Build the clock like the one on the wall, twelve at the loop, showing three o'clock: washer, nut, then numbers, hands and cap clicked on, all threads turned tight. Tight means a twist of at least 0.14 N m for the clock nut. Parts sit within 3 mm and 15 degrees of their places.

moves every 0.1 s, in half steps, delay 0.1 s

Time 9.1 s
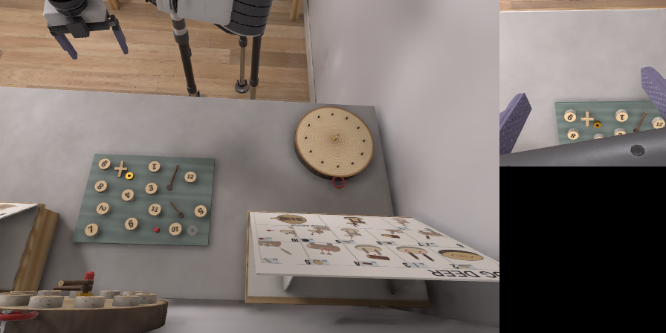C567 R411635380499600499598501520110e501591371

hold
B505498496
B517494485
B533488471
B544484461
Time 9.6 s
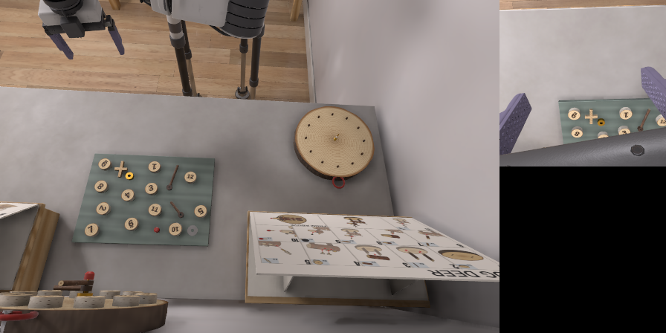C567 R406635376499600499599501516110e495591364

B547482458
B541485464
B527490476
hold
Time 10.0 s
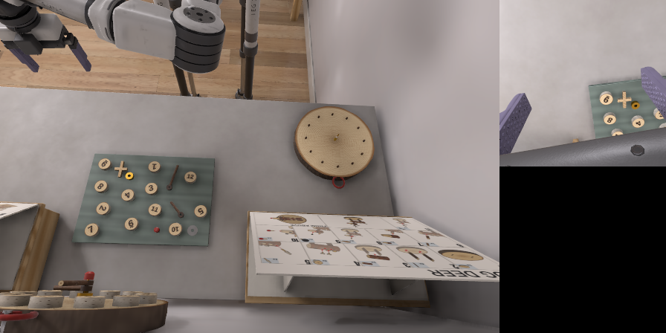C567 R390636366499600500600501507110e480591348

hold
hold
hold
hold
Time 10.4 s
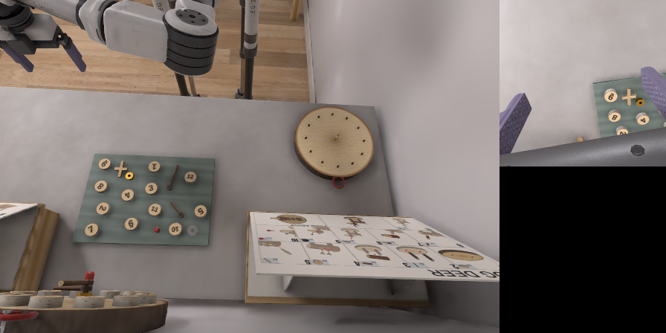C567 R389635366499600499600501506110e477591345

hold
hold
R511504489500494500460
R523508475500484498460
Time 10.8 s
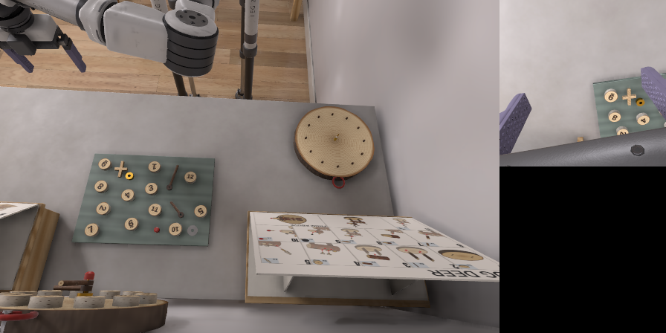C567 R389636366499600499600501507110e477591345

R544516454500470498460
R561522435500458500460
R580530416500450500460
R591534405500448500461
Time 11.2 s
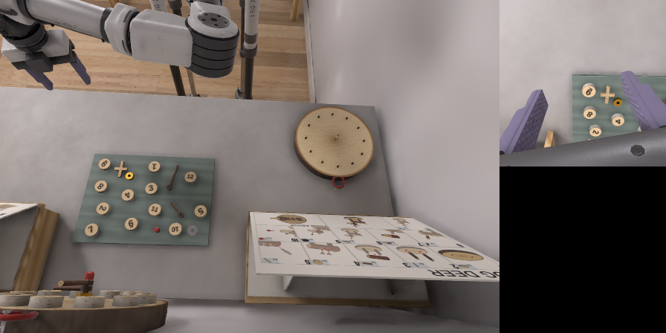C567 R401640353500600500595500532069e491593346

R593536399500450500500
R593538399500450500500
R593540399500450500500
R595542399500448500500
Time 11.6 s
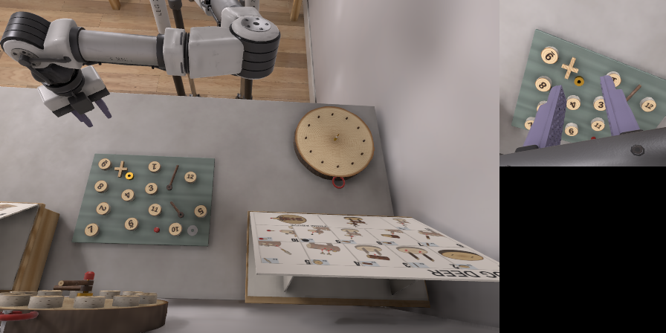C567 R419647333500600500578500563035e509598351

R593542401500450500500
R591546401500450500500
R591548401498450498500
R591550401498448498500
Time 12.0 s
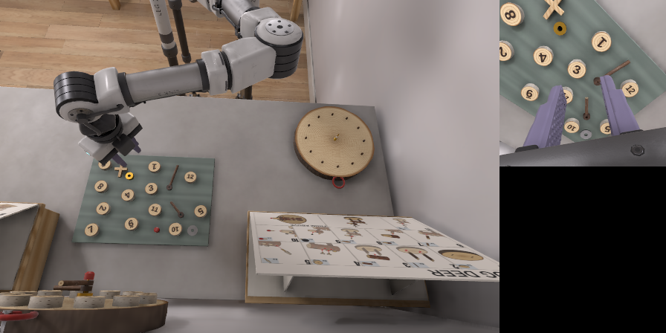C567 R436655315499600501555500584035e517602355

R591552403498448500500
R589556403500450500500
R587564404500450500500
R583566408498450500500
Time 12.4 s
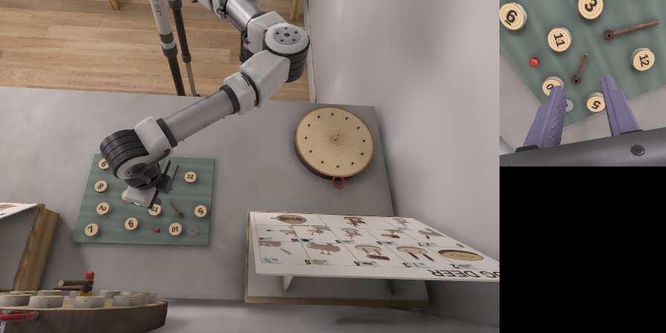C567 R456668293500600501518499598035e522608357

R570564424498454500500
R553554439498460500500
R530538464498474500500
R513522483
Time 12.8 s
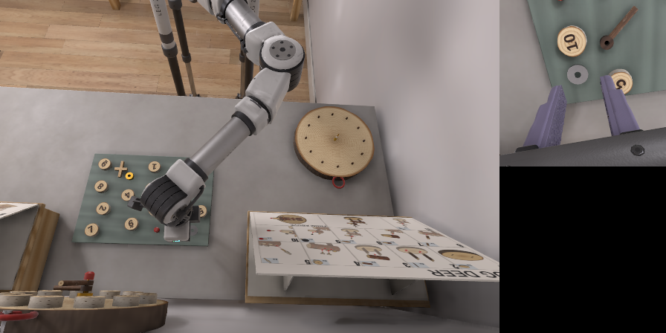C567 R468679281499600500490500600035e520614356

R502510496
R500504498
hold
hold
hold
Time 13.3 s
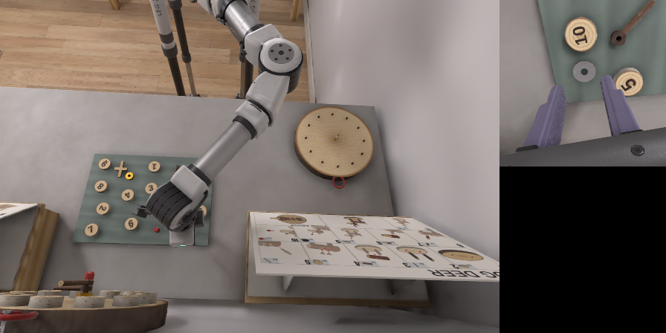C567 R469680280500600499490501599035e520615356

R500532502
R500562502502500500500
R500570504
R500550500
R500526500
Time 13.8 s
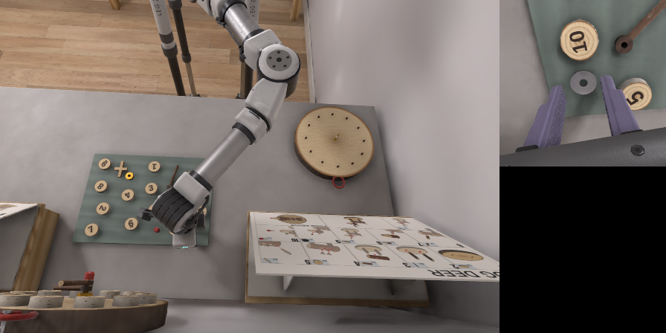C567 R469691281500600500490499599035e520621355

hold
R500504502500500500482
hold
hold
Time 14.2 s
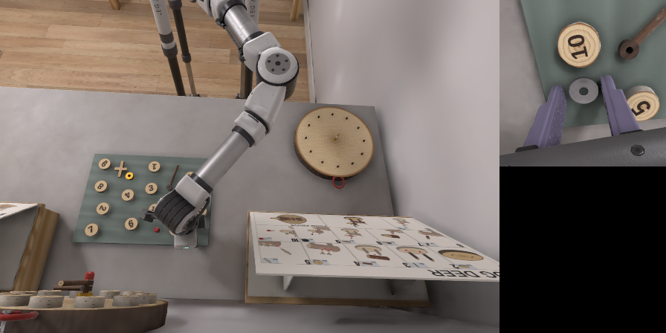C567 R469692281500600500490500599035e520621355

hold
hold
hold
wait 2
R500488500500500500490
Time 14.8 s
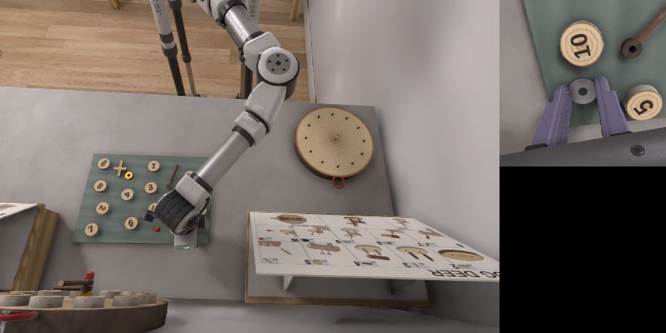C567 R469693281500600500490500599025e520621355

R502470502
R511438511
R529418526e535466522
R561418553e569462554
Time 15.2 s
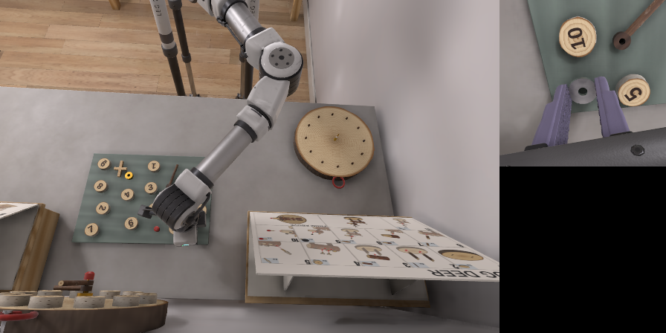C567 R471682283500600499490501599025e523616358

R592438581502500500500
R613466600
R617480602
R619496602
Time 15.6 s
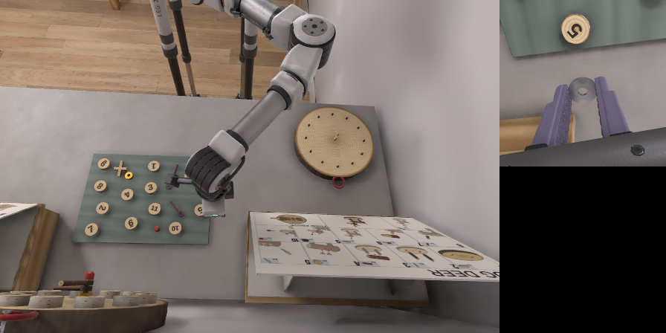C567 R491673300500600499490501599025e542611376

R619500598
R619502594
R619502590
R620502586
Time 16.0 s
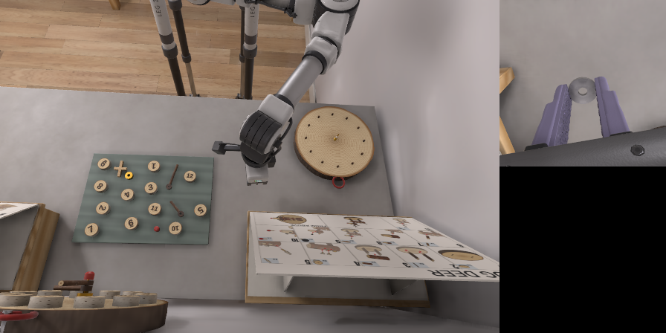C567 R515673319500600500490500599025e556610401

R620502580
R618500574
R618500570
R619500566e509506591
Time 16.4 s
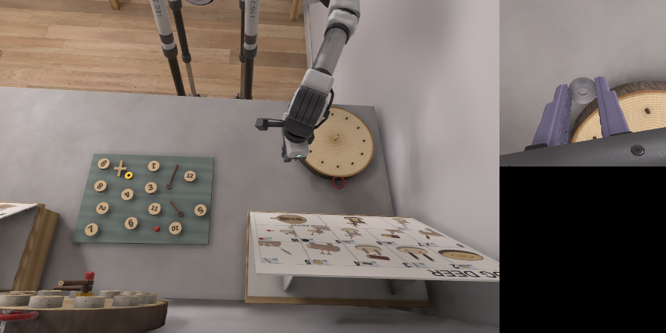C567 R539673334500600500490500600025e561610422

R619500562500500500500e504508580
R617500558e500506568
R613502554
R596502545
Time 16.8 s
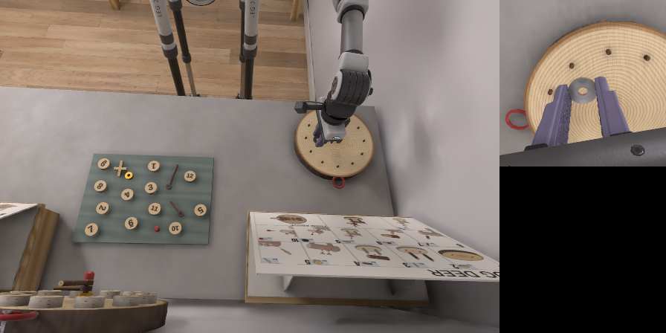C567 R563673346499600500490500600025e561611437

R574506534
R545506520
R524508509
hold
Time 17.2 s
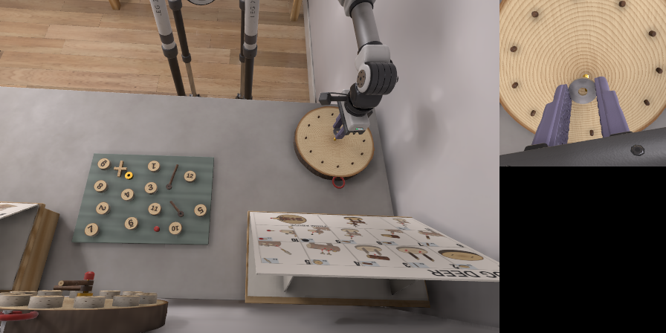C567 R573675351500600500490500600025e561612441

R502502500
hold
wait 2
R504520500
R508538502
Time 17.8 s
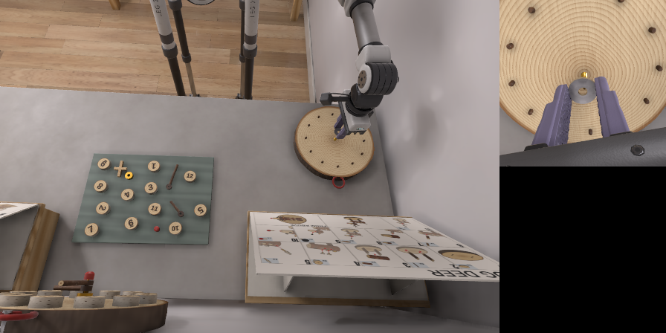C567 R574676351500600500490500599025e561612441

R508544502
R504534500498500500500
R500526500
R500522500
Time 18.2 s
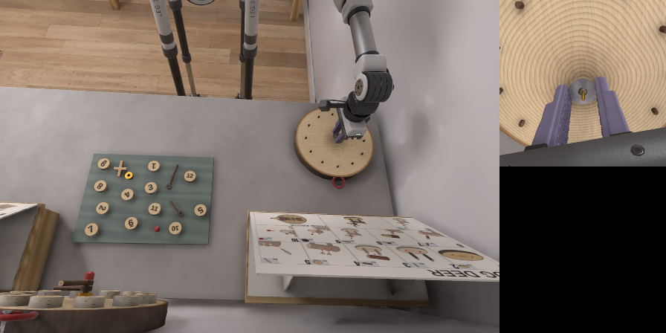C567 R575683351500600500490500600025e561616441

R500514500
hold
hold
hold
R500506500
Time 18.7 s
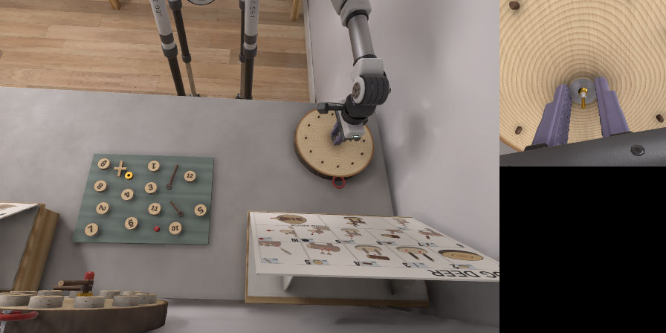C567 R575685351500600500490500600025e561617441

R500510500
R500512500
R500510500
hold
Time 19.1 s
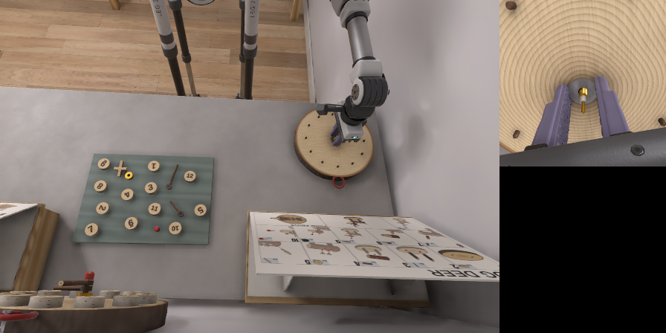C567 R575687351500600500490500600025e561618441

hold
R500502500500500500510
hold
hold
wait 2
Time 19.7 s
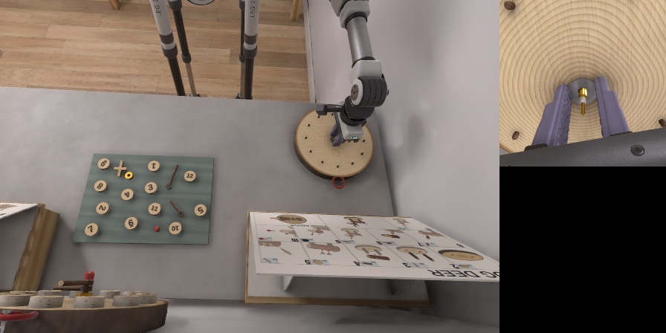C567 R575687351500600500490500600035e561618441

hold
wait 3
R500488500
R500470500500496500500
R494440498500480500500
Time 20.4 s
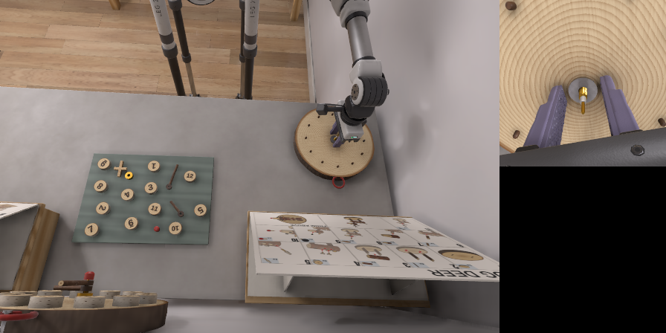C567 R575685351500600500489501599035e561617441

R480424497502462500500
R439436487502450500500
R395464478502446500494e501480484
R369486473500444500500e501490472
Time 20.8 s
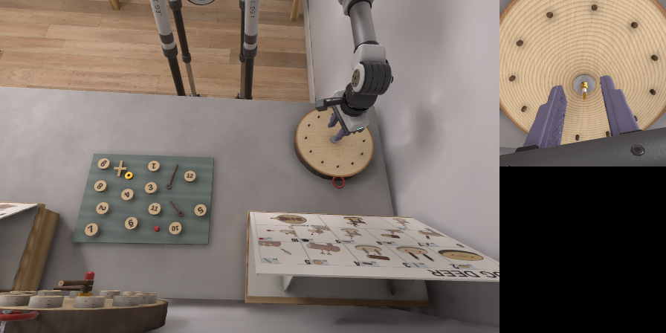C567 R564673349500600500460500592035e561610440

R365496471500444500500e502492462
R365500473500444500500e501494450
R363500471500446500500
R365500473500446500500
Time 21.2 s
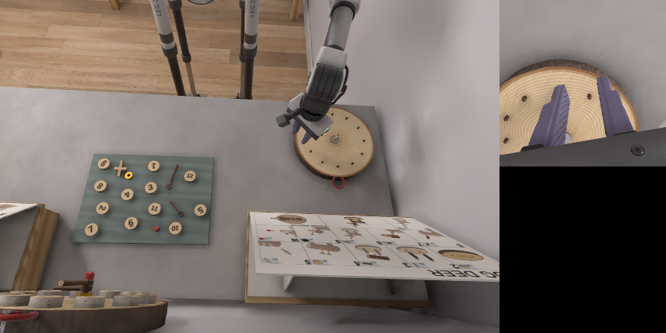C567 R537672343501600500429501570029e561608431

R367500471502444500500
R367500471502444502500
R365500471500444500500
R365500471500444500500e477500397
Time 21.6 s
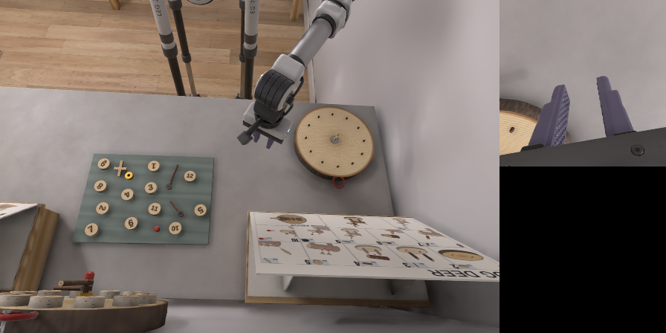C567 R513672338500600500410500543029e560606419

R365500471500444500500
R367502471500444500500
R367502471500446500500
R367500471500446500500
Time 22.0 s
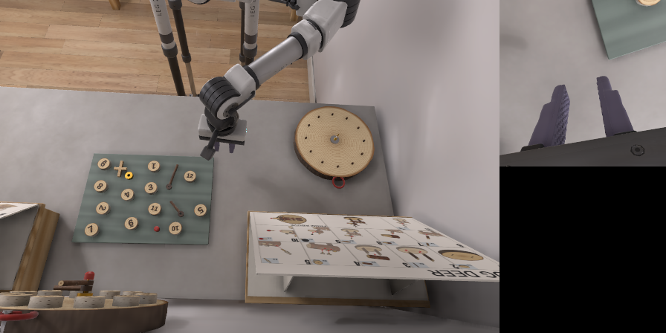C567 R483673332500600500400500502029e551605391

R367498471498444500500
R367500471498444500500
R365500471500444500500e409502395
R367502471500444500500e403504403
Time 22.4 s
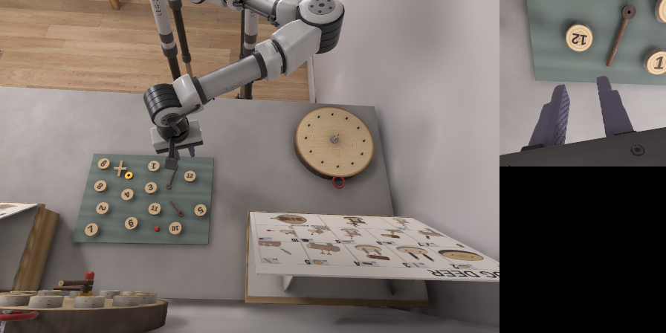C567 R456672326500600500406500465029e535603369

R367506471500444500500e397506410
R369516471498446500500e392508420
R373526471498446500500e393518430
R401544477498448500500e413522449
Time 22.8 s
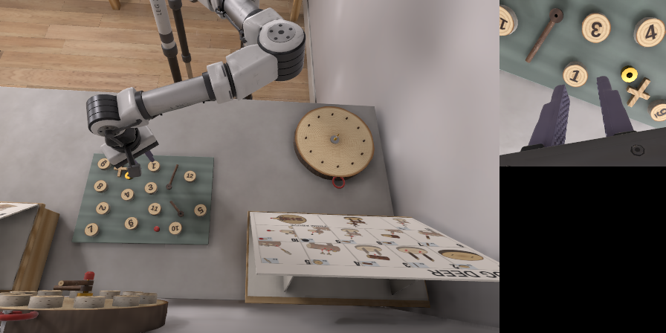C567 R429675321500600500426500433029e514605353

R433552484500454500500e438526467
R468546492500472500500
R488530497
hold
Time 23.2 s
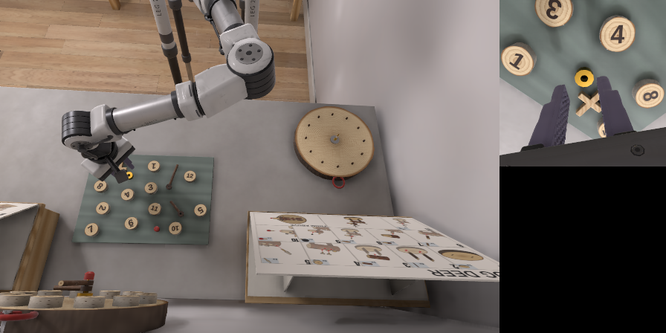C567 R420684319500600500442501419029e505609348

hold
hold
R498516502
R496534502
R496544502
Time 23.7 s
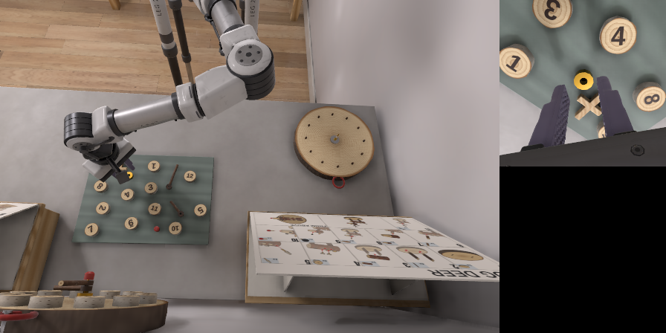C567 R420686319500600500441500419029e505611348

R498540500
R500526500
hold
R500504502500500500481
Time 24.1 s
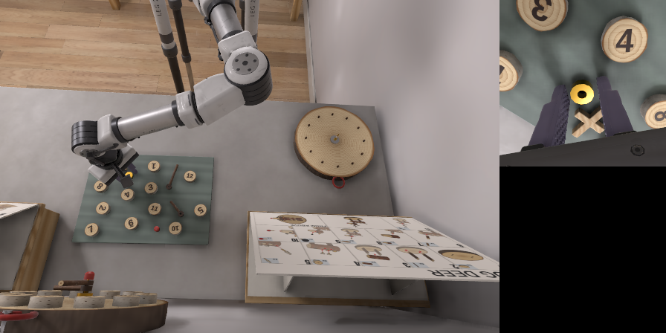C567 R420692319500600500441500419029e504614347

hold
hold
hold
hold
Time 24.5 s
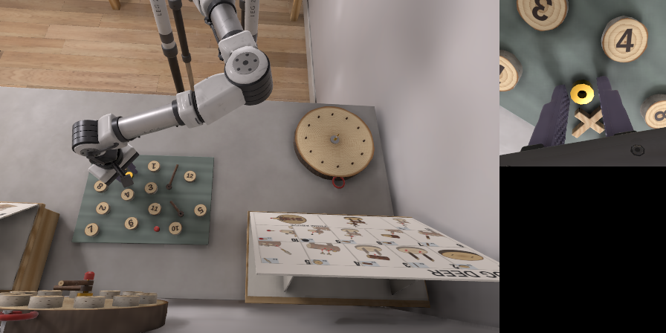C567 R420692319500600499441500419021e504614347

hold
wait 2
R500488500
R502470502500496500500
R516438503500482500500
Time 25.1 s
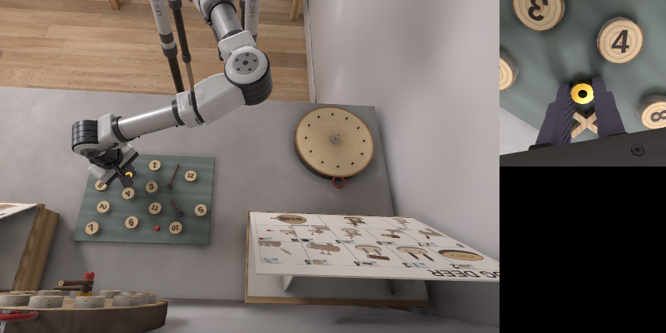C567 R420691319500600500441500419020e504612347

R536418508500466500500
R575418514500456500500
R609438524500454500500
R635466529502454500500e612474576
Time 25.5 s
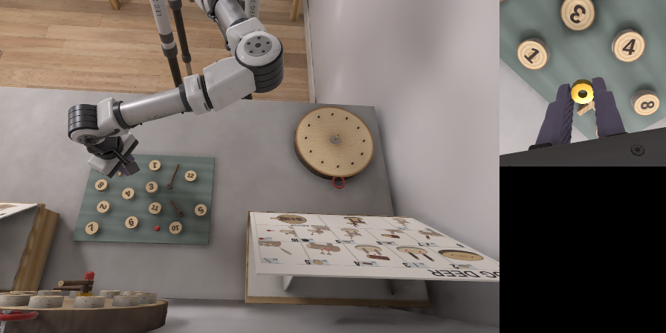C567 R430677321500600499462499408020e517603355

R641484531502454498500e616486588
R645498532502454498500
R645500532500452498500
R645500532500452500500
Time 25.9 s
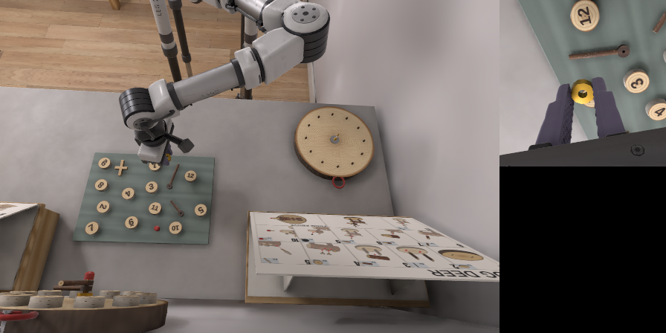C567 R458673327500600500493500400020e539600374

R643500529500454500500
R643500529502454500500
R643500529502454498500e556498617
R643500531502454498500
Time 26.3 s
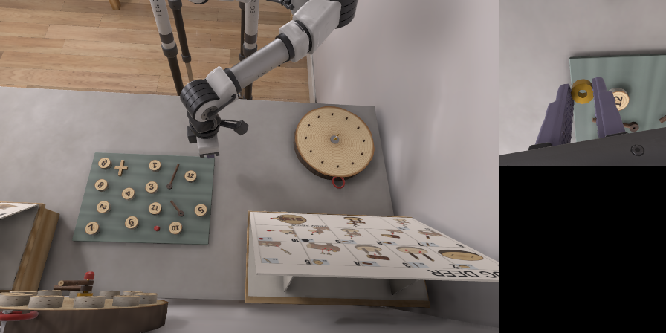C567 R487673333499600500525500403020e553599398

R641502529500454500500
R643502529500454500500
R643500529500454500500
R643500529500454498500
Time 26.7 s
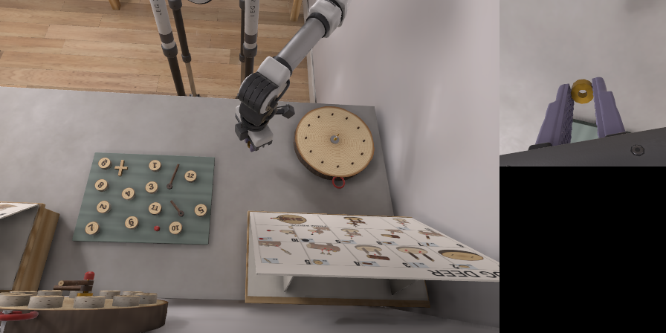C567 R515674339499600500555500416020e559598420

R643500529500452498500
R643500529500452498500e502506568
R643500527500454500500
R643500527500454500500
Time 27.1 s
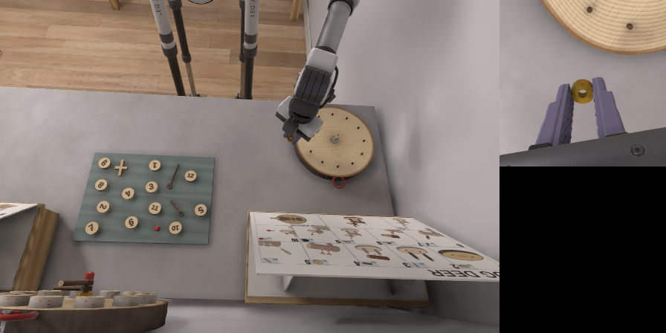C567 R544673345500600500579500438020e560599435

R639500527500454498500
R617502524500460498500
R589506519500468498500
R554508511500480500500
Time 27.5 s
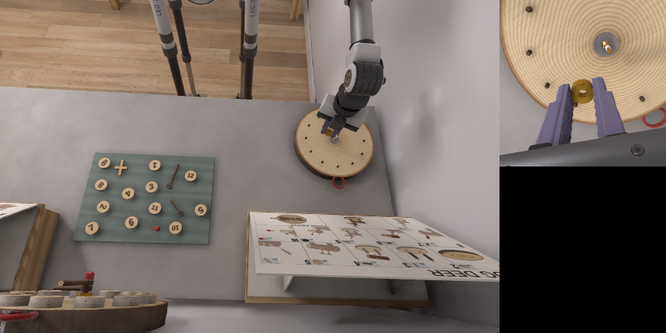C567 R570674350500600500593500464020e560600440

R528506503
R508504500
R502502500
hold
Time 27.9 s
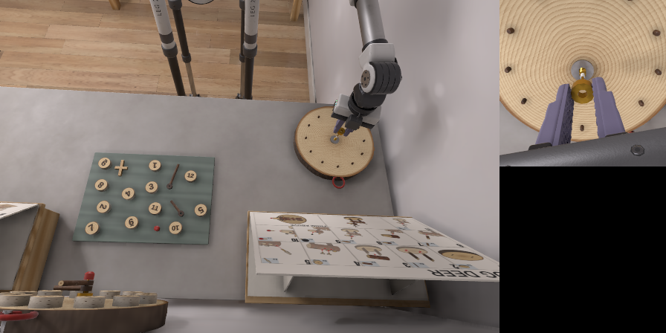C567 R575675351500600500595500470020e560601440

R500500500
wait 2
R500520500
R498538498
R498544498
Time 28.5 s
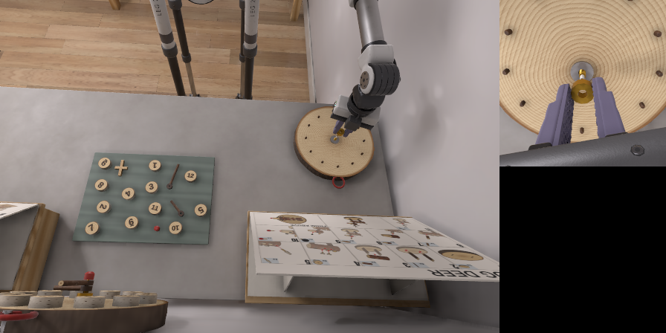C567 R575679351500600500595500470020e560603440

R500534498
R502528502
R500524502
R500516500
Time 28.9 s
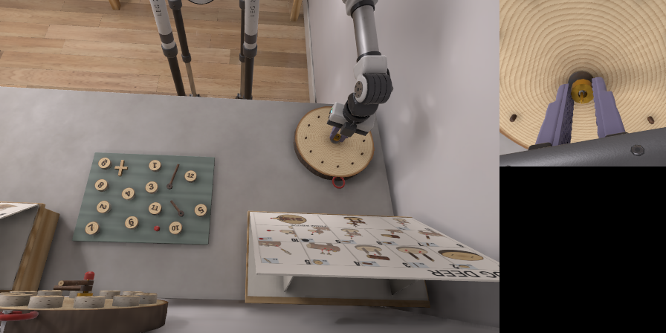C567 R575685351500600500595500470020e561606439

hold
hold
R500502500500548500500
R500502500498596500500
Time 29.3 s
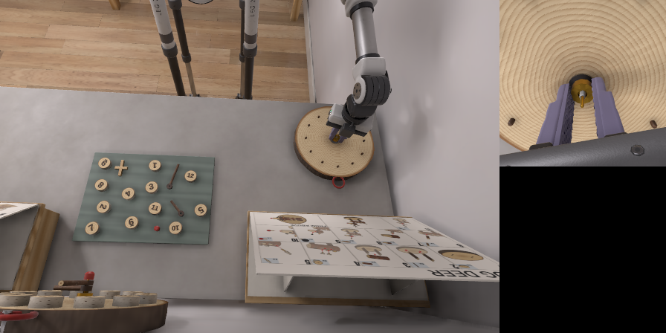C567 R575685351500600500592500461019e561606439

R500502500498624500500e502518502
R500502500498624500500
R500502500498626500500
R500502500498626500500
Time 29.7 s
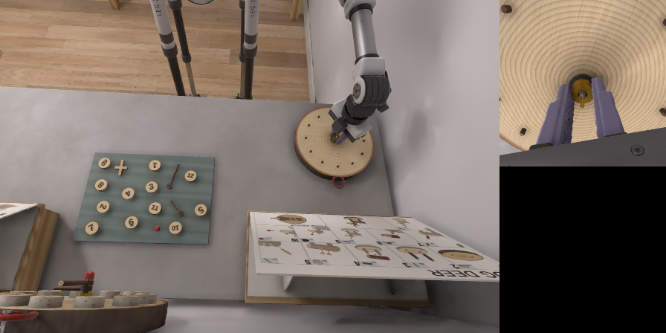C567 R575685351500600500532500405019e561608440

R500502500498628500500
R500502500498626500500
R500502500498626500500
R500502500498626500500
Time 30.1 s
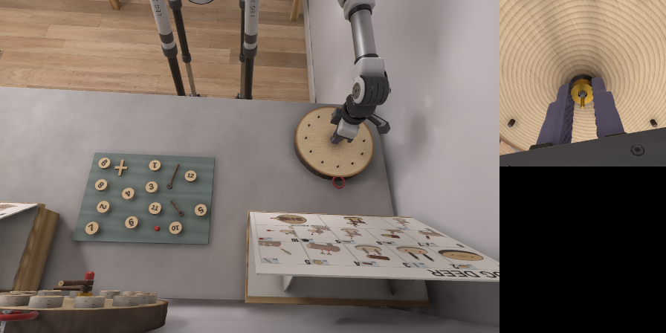C567 R575685351500600500450500414019e561610440

R500502500498628502500
R500502498500628502500
R500502498500628502500
R500502498498626500500
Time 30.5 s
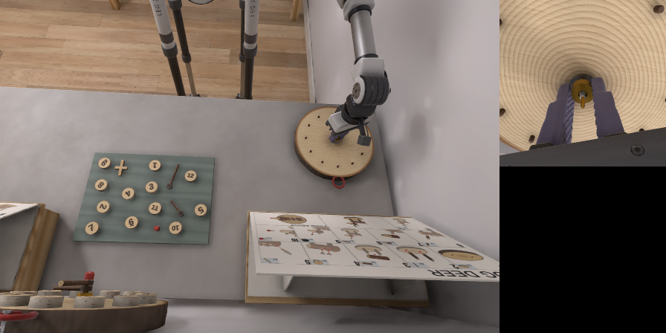C567 R575685352500600500402500482019e561610440

R500502498498626502500
R500502498498626502500
R500502498498628502500
R500502498498628500500
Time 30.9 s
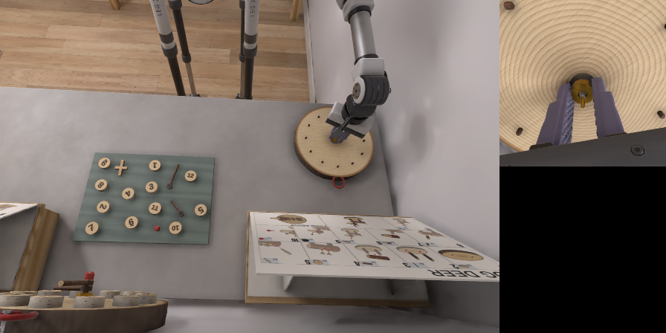C567 R575685351500600500422500563019e561611440

R500502498498626500500
R500502498498626500500
R500502498500626502500
R500502498500628500500
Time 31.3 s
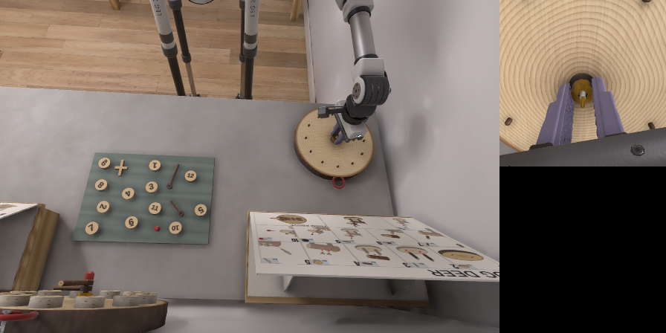C567 R575685351500600500486500599019e561612440

R500502498498628500500
R500502498498628502500e500510504
R500502498498626502500
R500502498498618500510
